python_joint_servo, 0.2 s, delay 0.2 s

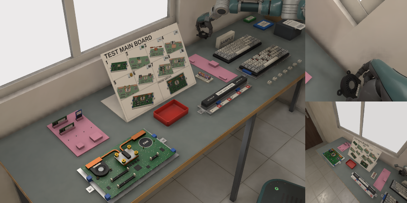R joints 62 44 -62 57 40 -58 32, 708 -407 891, -5 -20 -98, 96 -28 1, 34, tips 15 13 124, 15 79 125, 6 45 63, -10 43 56, -22 42 51. Torso joints 732. Base. Camera 167 1254 1802, 36 -69 -63, -89 -46 0
arm.servo_j([1.085, 0.760, -1.089, 1.003, 0.697, -1.007, 0.554])
arm.gripper.move(0.034)
arm.move_thumb(0.015, 0.013, 0.124)
arm.move_index(0.015, 0.079, 0.125)
arm.move_middle(0.006, 0.045, 0.063)
arm.move_ring(-0.010, 0.043, 0.056)
arm.move_little(-0.022, 0.042, 0.051)
torso.move(0.732)
base.move(0.000, 0.000, 0.000)

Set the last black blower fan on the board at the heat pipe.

arm.servo_j([1.065, 0.800, -1.080, 1.081, 0.699, -0.994, 0.561])
arm.gripper.move(0.018)
arm.move_thumb(0.016, 0.031, 0.121)
arm.move_index(0.017, 0.062, 0.123)
arm.move_middle(0.006, 0.046, 0.062)
arm.move_little(-0.021, 0.042, 0.052)
